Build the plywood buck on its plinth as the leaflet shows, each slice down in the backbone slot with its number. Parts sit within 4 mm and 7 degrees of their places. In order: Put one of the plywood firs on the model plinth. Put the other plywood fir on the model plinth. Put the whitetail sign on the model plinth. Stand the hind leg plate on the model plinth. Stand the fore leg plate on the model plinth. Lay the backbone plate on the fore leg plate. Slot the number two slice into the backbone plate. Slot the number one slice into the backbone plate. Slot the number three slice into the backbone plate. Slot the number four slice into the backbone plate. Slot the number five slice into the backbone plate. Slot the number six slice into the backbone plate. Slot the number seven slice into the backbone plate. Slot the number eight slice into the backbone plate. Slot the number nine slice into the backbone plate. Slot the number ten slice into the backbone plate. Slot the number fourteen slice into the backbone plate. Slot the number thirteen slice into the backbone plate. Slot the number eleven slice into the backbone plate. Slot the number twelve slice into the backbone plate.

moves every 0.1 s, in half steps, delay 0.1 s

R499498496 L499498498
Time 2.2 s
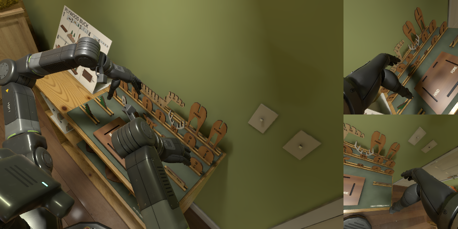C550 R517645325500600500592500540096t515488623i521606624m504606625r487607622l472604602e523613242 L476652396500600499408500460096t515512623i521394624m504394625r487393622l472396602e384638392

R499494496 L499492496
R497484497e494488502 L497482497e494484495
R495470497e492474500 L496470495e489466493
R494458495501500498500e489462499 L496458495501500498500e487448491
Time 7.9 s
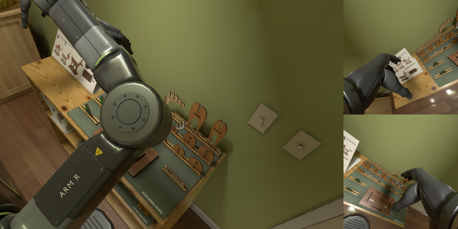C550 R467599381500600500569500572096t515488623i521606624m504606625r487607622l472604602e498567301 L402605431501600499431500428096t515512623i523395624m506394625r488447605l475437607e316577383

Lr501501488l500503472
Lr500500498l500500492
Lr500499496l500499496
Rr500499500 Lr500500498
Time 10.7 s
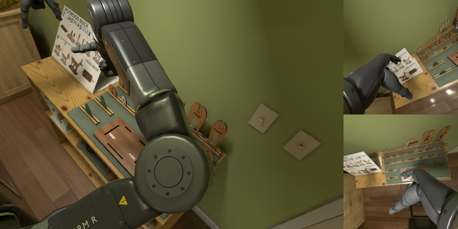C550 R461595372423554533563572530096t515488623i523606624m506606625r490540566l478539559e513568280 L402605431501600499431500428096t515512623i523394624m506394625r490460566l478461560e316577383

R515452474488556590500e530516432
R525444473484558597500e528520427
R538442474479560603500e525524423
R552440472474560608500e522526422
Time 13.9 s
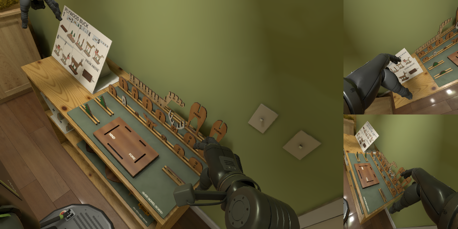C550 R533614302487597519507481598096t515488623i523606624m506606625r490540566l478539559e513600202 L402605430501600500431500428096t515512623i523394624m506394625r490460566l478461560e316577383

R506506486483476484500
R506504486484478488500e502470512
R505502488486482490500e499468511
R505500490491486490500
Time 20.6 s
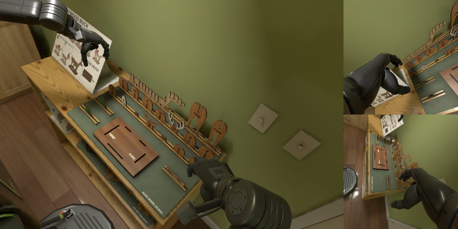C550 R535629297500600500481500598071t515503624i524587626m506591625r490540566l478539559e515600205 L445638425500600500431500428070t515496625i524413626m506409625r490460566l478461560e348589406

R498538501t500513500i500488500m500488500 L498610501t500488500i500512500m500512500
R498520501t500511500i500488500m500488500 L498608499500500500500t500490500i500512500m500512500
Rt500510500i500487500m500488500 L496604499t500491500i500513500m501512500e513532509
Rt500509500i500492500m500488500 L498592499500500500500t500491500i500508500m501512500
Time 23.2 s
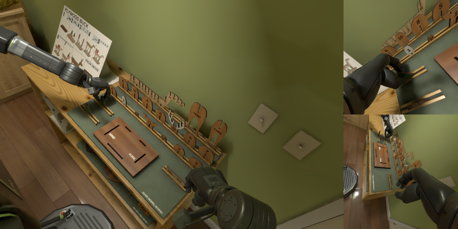C550 R535638297499600500481500598014t515532625i524561626m506561625r490540566l479539559e514604204 L445693425500600500431500428015t515468625i524439626m507438626r490460566l478461560e357609411

hold
hold
Lt500497500i500504500m500503500
Lt500494500i500506500m500506500
Li500507500
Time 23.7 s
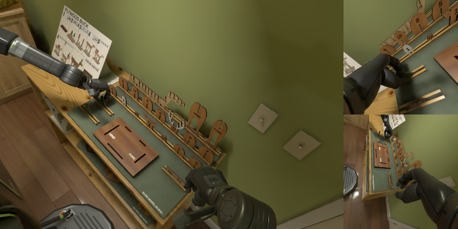C550 R535637297499600500481500598014t515532625i524561626m506561625r490540566l479539559e514604204 L445694424500600500431500428013t515468625i524440626m507439626r490460566l478461560e357611411

Lt500495500i500507500m500506500
Lt500498500m500506500
Lt500496498i499503498m500501499
Lt500491497i498504498m499502498r500500497l501500498
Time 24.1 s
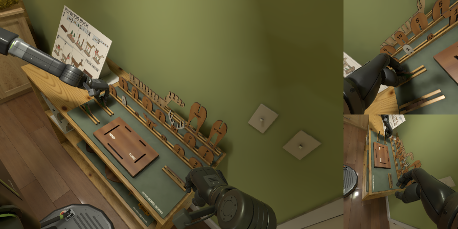C550 R535637297499600500481500598014t515532625i524561626m506561625r490540566l479539559e514604204 L445694425500600500431500428003t515464625i525446627m507446626r490460566l478461560e357610411

Lt501489497i499503498
Lt501490497i499502498r500500497l501500497
Lt501491497i500502498r500500497
Li499502498r500500497l500500498
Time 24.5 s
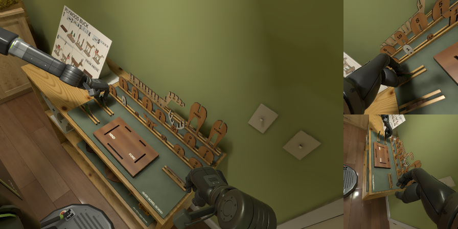C550 R535638297499600500481500598014t515532625i524561626m506561625r490540566l479539559e514604204 L445694425500600500431500428002t515464625i524448626m506446625r490460564l479461557e357611411

Li500502498m500501499r500500497l500500498
hold
L498496501i500502498r500499498l500499498
L500478500
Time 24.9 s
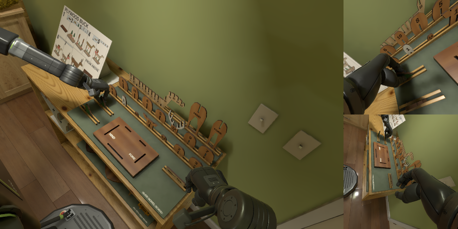C550 R535638297499600500481500598014t515532625i524561626m506561625r490540566l479539559e514604204 L445694425500600500431500428002t515464625i524448626m506446625r490460560l479460555e357611411

L503460497502500499500
L516454478507498496500i499502498r500499498l500499499
L530460455515498493500e526492503
L545470434520500490500e546502507
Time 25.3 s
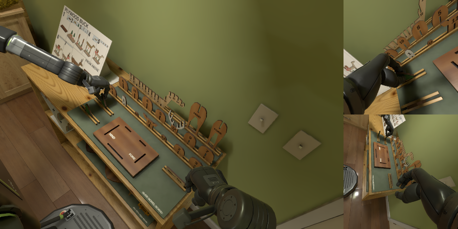C550 R535637297499600500481500598014t515532625i524561626m506561625r490540566l479539559e514604204 L448687422502600504431504427002t514464625i524449626m506445625r490459558l478459553e356609411

L554476425523500487500e566508505
L561482419523498487500
L562486414525498486500
L562488414525498486500
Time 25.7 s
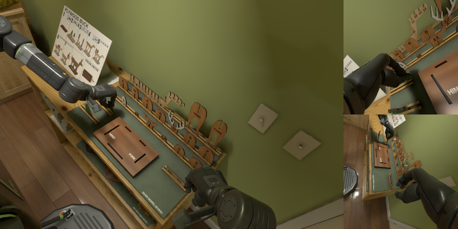C550 R535638297499600500481500598014t515532625i524561626m506561625r490540566l479539559e514605204 L460682406510597520433522429002t514464625i523449626m506445625r490458558l478459553e369610412

L557496420523498487500e611528481
L550502430519500488500e601530474
L541510442518500490500e586530472
L530518455514498492500e569534473
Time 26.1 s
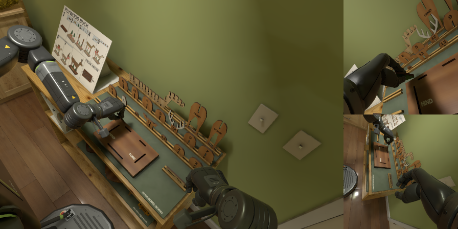C550 R535638296499600500481500598014t515532625i524561626m506561625r490540566l479539559e514604204 L472682391519592536436539433002t514464625i523449626m506445625r490458558l478459553e391616409

L522520468511500495500
L509520483507500496500
L502514493505500496500
L498508499
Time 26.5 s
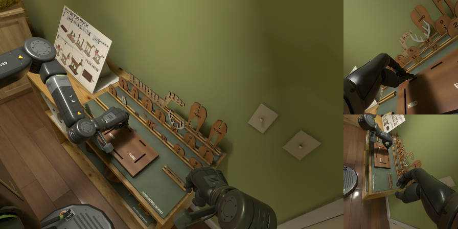C550 R535638297499600500481500598014t515532625i524561626m506561625r490540566l479539559e514604204 L477686385522588542439546436002t514464625i523449626m506445625r490458558l478459553e402623404

hold
Lt503491498i500501499r499499500
hold
hold
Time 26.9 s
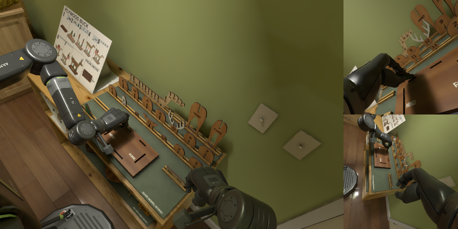C550 R535637297499600500481500598014t515532625i524561626m506561625r490540566l479539559e514604204 L477687385523587543439547436002t514464625i524449626m506445625r490458558l478459553e403624403

L498498501499494496500
L498498501498488492500
L498500501495486491500
L496500501495486489500
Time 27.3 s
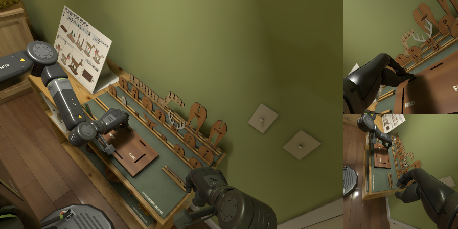C550 R535638297499600500481500598014t515532625i524561626m506561625r490540566l479539559e514604204 L477687385523587543444548433002t514464625i524449626m506445625r490458558l478459553e404625403

L496500499497486490500
L498498501498490492500
L498504501499494496500
L497506503e505500496
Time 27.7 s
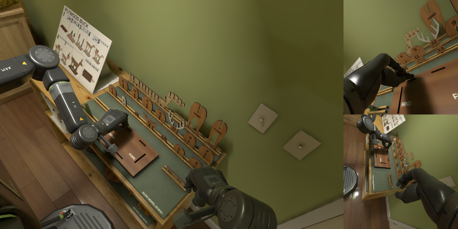C550 R535638297499600500481500598014t515532625i524561626m506561625r490540566l479539559e514604204 L477687385525587543453549427002t514464625i524449626m506445625r490458558l478459553e404629402

L496506499498500501500t503490497i499501499m500502500
L495502497493500504500
L499500502487498512500
L505494509481498518500
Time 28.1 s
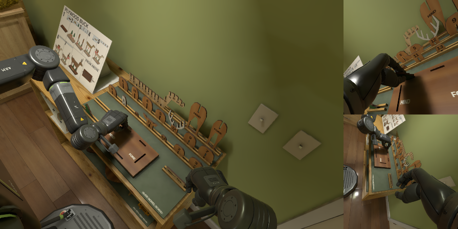C550 R535638297499600500481500598014t515532625i524561626m506561625r490540566l479539559e514604204 L476689384522589540452546425002t514464625i523449626m506445626r490458558l478459553e404629402

L507492510479500519500
L507494510482500516500
L507496510484500515500
L507496508486500515500e501482504
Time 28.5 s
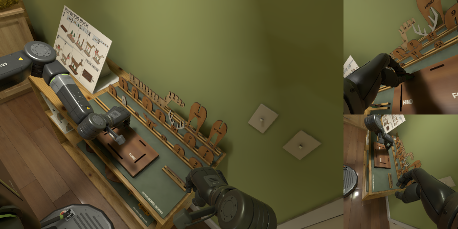C550 R535638297499600500481500598014t515532625i524561626m506561625r490540566l479539559e514604204 L478688386510596527448529420002t514464625i523449626m506445626r490458558l478459553e403626403

L507496508485500513500e504482501
L507498508485500513500
L507498510485500513500
L505500511486500515500
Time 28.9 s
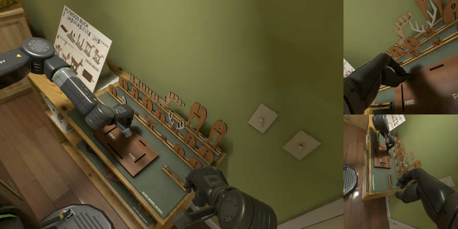C550 R535637297499600500481500598014t515532625i524561626m506561625r490540566l479539559e514604204 L479688387500599517446514417002t514464625i523449626m506445626r490458558l478459553e403623404

L509500510484500515500
L511502507482500516500
L506502505485500507500
L499502502490500495500
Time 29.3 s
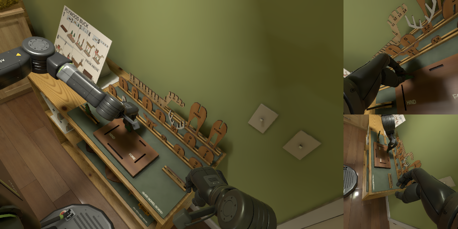C550 R535638297499600500481500598014t515532625i524561626m506561625r490540566l479539559e514604204 L481688389489599505445498416002t514464625i523449626m506445626r490458558l478459553e404621403

hold
hold
hold
hold
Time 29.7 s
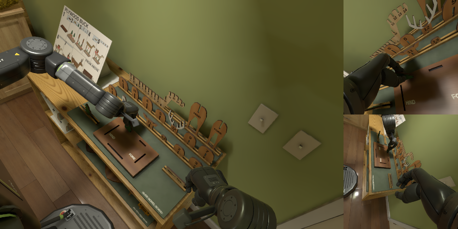C550 R535637297499600500481500598014t515532625i524561626m506561625r490540566l479539559e514604204 L481688389492600501445497416002t515464625i523449626m506445626r490458558l478459553e402622404

L498488499505500496500
L495476497510500491500i500500499m500503498
L490476495518500484500e497488503
L484484490525498480500
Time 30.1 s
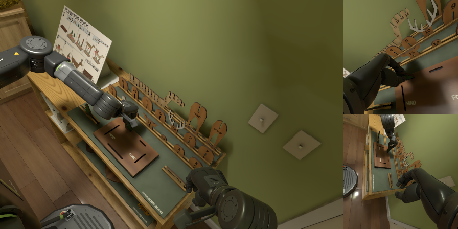C550 R535638297499600500481500598014t515532625i524561626m506561625r490540566l479539559e514604204 L481686389496600506445503416002t515464625i523448626m506445626r490458558l478459553e402621404

L483492486529498479500
L483498484528498477500
L483504484528500477500
L483508486527500479500e517518488
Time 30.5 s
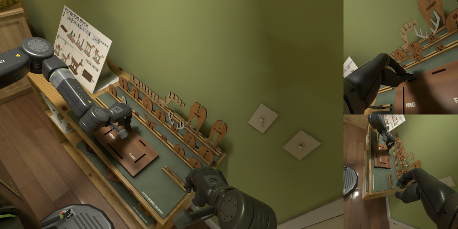C550 R535638297499600500481500598014t515532625i524561626m506561625r490540566l479539559e514604204 L479684387512596527449529419002t515464625i523448626m506445625r490458558l478459553e402623404

L488508487524498482500
L491506490520498483500
L492508494512500490500
L493508498507500496500
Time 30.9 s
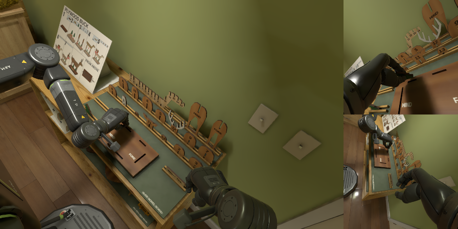C550 R535638297499600500481500598014t515532625i524561626m506561625r490540566l479539559e514604204 L477686385524587542454548425002t515464625i523448626m506445625r490458558l478459553e405627402

L496504501
L498502501
hold
hold
L496500501497502497500
